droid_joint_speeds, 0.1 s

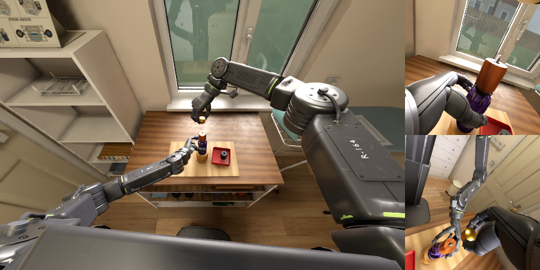R joints 90 7 -98 53 132 -79 -86, 537 42 346, 0 0 -100, -59 81 0, 21, tips 13 22 104, 20 55 105, 5 56 105, -8 36 47, -19 35 43. L joints 24 33 -62 96 -26 -34 143, 536 46 162, 41 -76 -50, -88 -47 0, 58, tips 13 -3 105, 20 -73 105, 6 -73 105, -9 -34 55, -18 -33 50. Torso joints 879. Base. Head 5 52. Camera 130 7 762, 61 5 -79, 8 -100 0

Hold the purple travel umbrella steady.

[-0.14, -0.01, -0.01, -0.04, -0.08, 0.07, -0.07, 0.93, 0.008, 0.009, -0.003, -0.008, -0.012, -0.001, -0.007, -0.010, -0.002, 0.000, 0.000, 0.000, 0.000, 0.000, 0.000, 0.00, 0.00, 0.00, 0.00, 0.00, 0.00, 0.00, 0.38, 0.001, -0.026, 0.000, 0.000, 0.031, 0.000, 0.005, 0.026, 0.000, 0.000, 0.000, 0.000, 0.000, 0.000, 0.000, 0.000, 0.000, 0.000, 0.00, 0.00, 0.00]
